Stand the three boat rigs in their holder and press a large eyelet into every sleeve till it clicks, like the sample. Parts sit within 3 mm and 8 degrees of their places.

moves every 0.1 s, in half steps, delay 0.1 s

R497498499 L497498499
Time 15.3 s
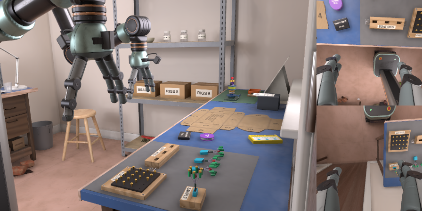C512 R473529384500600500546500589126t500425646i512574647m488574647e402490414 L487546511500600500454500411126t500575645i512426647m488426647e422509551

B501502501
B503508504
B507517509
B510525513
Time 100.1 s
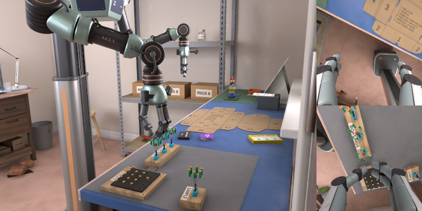C512 R497569452500600501576501435008t500487645i512512646m488512647e426475455 L540546653500600500493500400126t500575645i512426647m488426647e465509664

R472570427499518498500
R479580444498514501500
R486566466498510501500
R494534487
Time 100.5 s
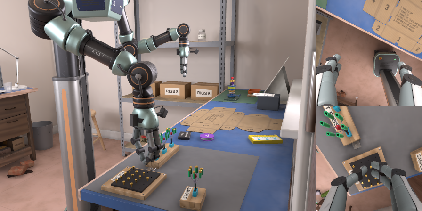C512 R492583440499600501569501428008t500487645i512512646m488512647e427482459 L540546653500600500493500400126t500575645i512426647m488426647e465509664

hold
hold
R497498502
hold
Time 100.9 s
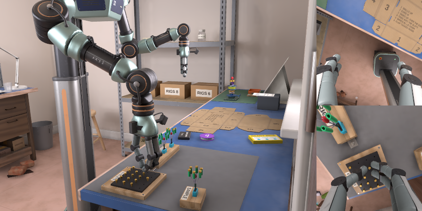C512 R492586439500600500568500427008t500487645i512512646m488512647e429486462 L540546653500600500493500400126t500575645i512426647m488426647e465509664

hold
hold
R499510503
R499522503
R498520501
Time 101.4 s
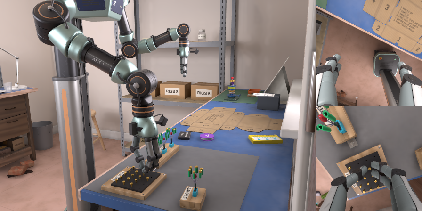C512 R492587439499600500568501427008t500487645i512512646m488512647e429487463 L540546653500600500493500400126t500575645i512426647m488426647e465509664

R498512501
hold
R498500501
Rt500505500i500496500m500495500
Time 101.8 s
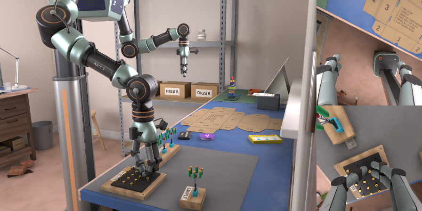C512 R492590439500600500568500427007t500487645i512512646m488512647e430489465 L540546653500600500493500400126t500575645i512426647m488426647e465509664

hold
Ri500495500m500495500
Rt500500501i500495500m500499500
Rt500501499i500500499m500498499
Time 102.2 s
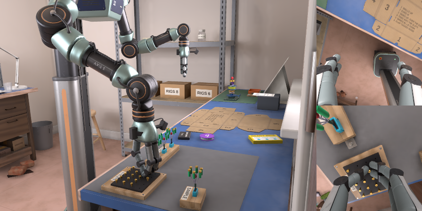C512 R492590439500600500568500427000t500491646i512508646m488509647e430489465 L540546653500600500493500400126t500575645i512426647m488426647e465509664

Rt500502499i500500499
Rt500503499m500497499
R498498501i500499500
R498494501
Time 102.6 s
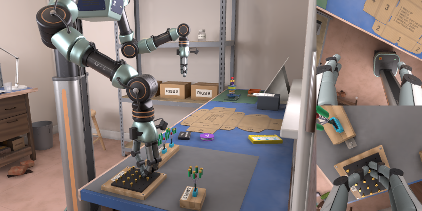C512 R492590439500600500568500427000t500491645i512507646m488509647e430489465 L540546653500600500493500400126t500575645i512426647m488426647e465509664

R497490499
R497482499
R498472501
R499474503
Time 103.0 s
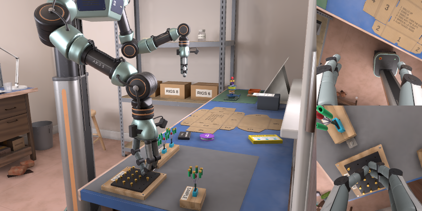C512 R492588439500600500568500427000t500492645i512506646m488509647e429488464 L540546653500600500493500400126t500575645i512426647m488426647e465510664

R498484501
hold
hold
hold
R506462520500496500500
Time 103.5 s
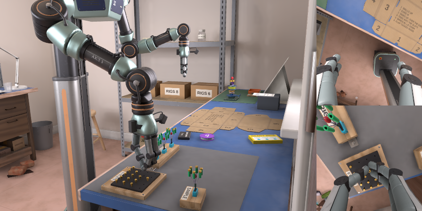C512 R492585439500600500568500427000t500492645i512506646m488509647e428485462 L540546653500600500493500400126t500575645i512426647m488426647e465509664

R512426540500490500500
R514414560500486500500
R519428574500484500500
R526456589500482500500
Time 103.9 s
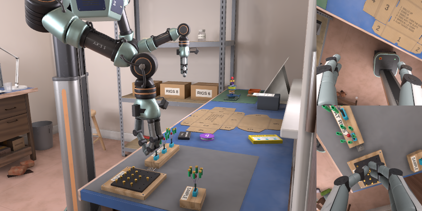C512 R494573446500600500572500431000t500492645i512506646m488509647e426476455 L540546653500600500493500400126t500575645i512426647m488426647e465509664

R532484597502484499500
R535496602502484499500
R534498600500484500500
R535498602500482500500
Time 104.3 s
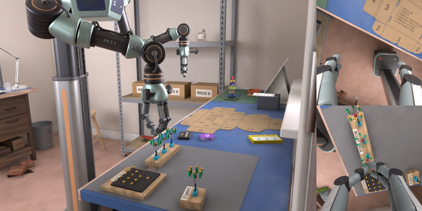C512 R502568468500600500581500442000t500492645i512506646m488509647e426490466 L540546653500600500493500400126t500575645i512426647m488426647e465510664

R535500602500484500500
R535500602500484500500
R532500597501484502500
R520504566
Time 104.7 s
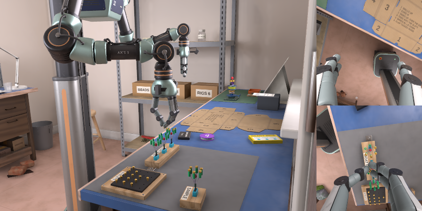C512 R509568489500600500588500452000t500492645i512506646m488509647e431507490 L540546653500600500493500400126t500575645i512426647m488426647e465510664

R510510537500496500500
R503514512m500496498
R498512501
R496508498
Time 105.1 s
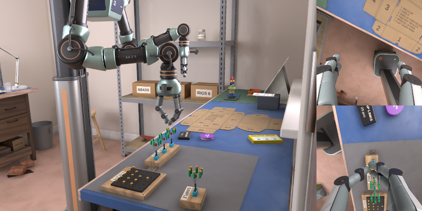C512 R512570497499600500589501455000t500492645i512506646m488509647e433509497 L540546653500600500493500400126t500575645i512426647m488426647e465509664

R497506499
R498506501
R498504501
hold
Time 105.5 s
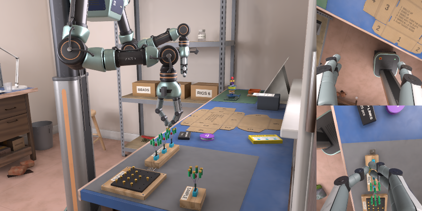C512 R512572496499600500589501455000t500492645i512506646m488508647e433510497 L540546653500600500493500400126t500575645i512426647m488426647e465509664

hold
hold
hold
hold
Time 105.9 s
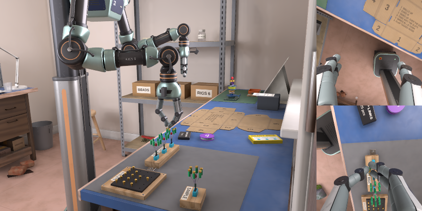C512 R512572496499600500589501455000t500492645i512506646m488508647e433510497 L540546653500600500493500400126t500575645i512426647m488426647e465509664

hold
hold
R499500498
hold
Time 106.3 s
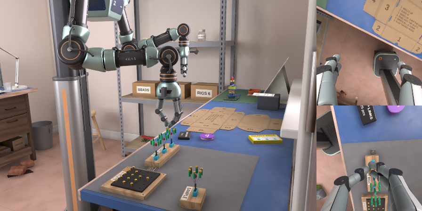C512 R512572496499600500589501455000t500492645i512506646m488508647e433510497 L540546653500600500493500400126t500575645i512426647m488426647e465509664

hold
hold
Rt500501500m500498500
Rt500501500m500499500
Rt500498500i500502500m500502500
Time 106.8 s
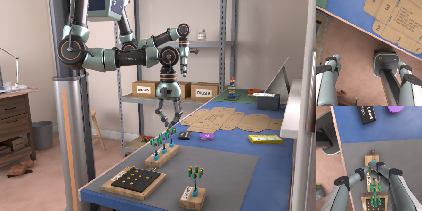C512 R512572496499600500589501455000t500491646i512506646m488508647e433510497 L540546653500600500493500400126t500575645i512426647m488426647e465509664

R497500499t500497499i500503500m500503499
Rt500496499i500504500m500503499
Rt500497500
Ri500503500
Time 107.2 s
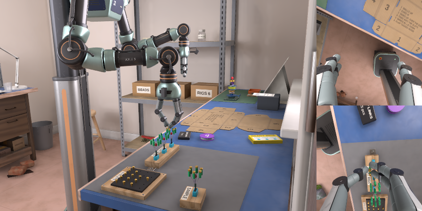C512 R512573496499600500589501455005t500488645i512509646m488511646e433510497 L540546653500600500493500400126t500575645i512426647m488426647e465509664

Ri500502501
R500494500i500502501
R500490500
R492484484500504500500
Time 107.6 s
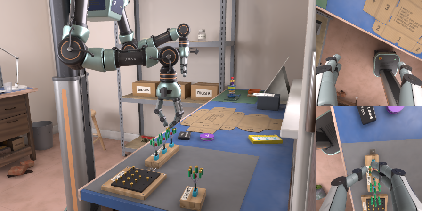C512 R512572496499600500589501455008t500487646i512511646m488512646e433510497 L540546653500600500493500400126t500575645i512426647m488426647e465509664

R477478455500510500500
R466480429500514500500
R461490413500516500500
R460496409500518500500
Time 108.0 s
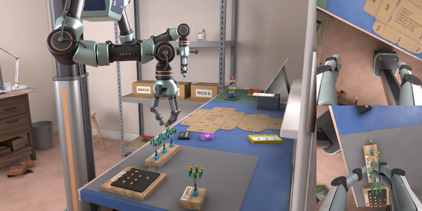C512 R506569483499600500585501447008t500487646i512511647m488512646e428500479 L540546653500600500493500400126t500575645i512426647m488426647e465509664

R459496407500518500500
R461496413502516499500
R458496410499518498500
R460500411499518498500
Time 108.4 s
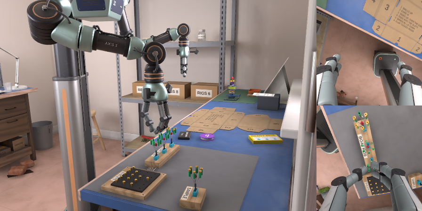C512 R499568466499600501578501438008t500487646i512511647m488512646e424486463 L540546653500600500493500400126t500575645i512426647m488426647e465509664

R461508413500518500500
R463526421500520500500
R466552436500520500500
R469568451500518500500
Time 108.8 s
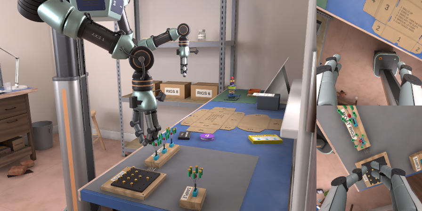C512 R490574446500600501567501426008t500487646i512511647m488512646e424473454 L540546653500600500493500400126t500575645i512426647m488426647e465509664

R475572464500514500500
R484556477499510498500
R492526491497504499500
hold
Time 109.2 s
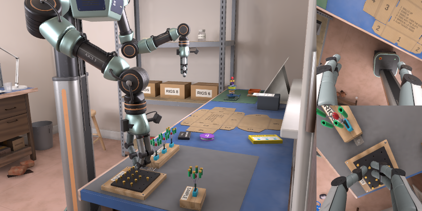C512 R487586441500600501561501421008t500487646i512511647m488512646e424482460 L540546653500600500493500400126t500575645i512426647m488426647e465509664

hold
hold
hold
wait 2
R500510500
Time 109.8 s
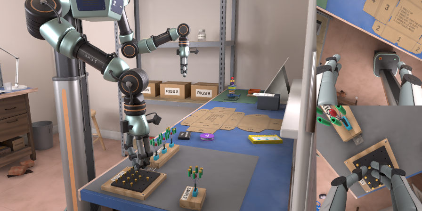C512 R487586441500600500562500421008t500487646i512511647m488512646e424483461 L540546653500600500493500400126t500575645i512426647m488426647e465509664

R499520503
R498520504
R498512501
R498506501
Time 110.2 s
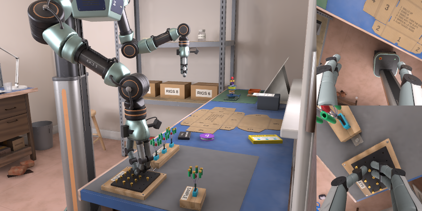C512 R487589441500600500562500421008t500487646i512511647m488512646e425486463 L540546653500600500493500400126t500575645i512426647m488426647e465509664

hold
Rt500505500i500495500m500496500
hold
Rt500505500i500495500
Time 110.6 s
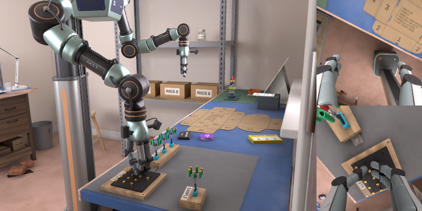C512 R487590441500600500562500421004t500489645i512510647m488511646e425487464 L540546653500600500493500400126t500575645i512426647m488426647e465509664

Rt500505500i500495500m500496500
Rt500502499i500499499m500499499
hold
Rm500498499
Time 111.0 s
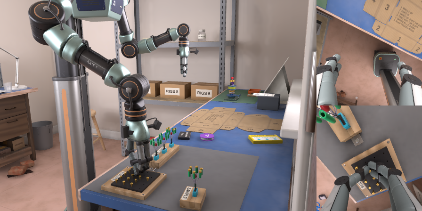C512 R487590441500600500562500421000t500492645i512505646m488510646e425487464 L540546653500600500493500400126t500575645i512426647m488426647e465510664

R499498498t500502499i500499500m500497499
R500494500
R498490501
R497482502
